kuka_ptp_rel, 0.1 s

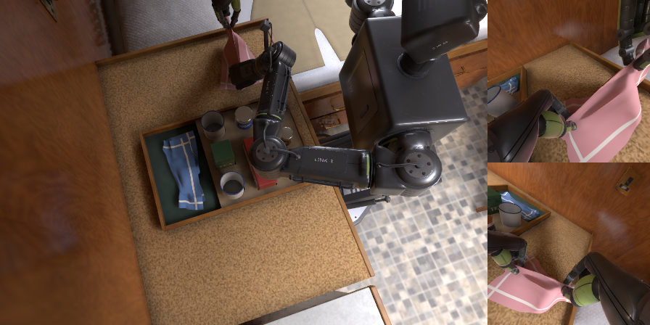R joints 81 91 -75 118 95 -58 15, 408 -347 114, -6 17 -98, 96 28 -1, 0, tips 15 38 124, 17 52 125, 7 45 63, -10 43 56, -22 41 51. L joints 78 -11 -93 95 38 -90 120, 385 -218 20, 1 -33 -94, -99 -12 3, 0, tips 15 -40 126, 17 -53 126, 6 -45 63, -10 -41 57, -22 -42 51. Torso joints 373. Base. Camera 428 395 969, -3 -32 -95, -100 9 0

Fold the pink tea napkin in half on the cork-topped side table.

; hold
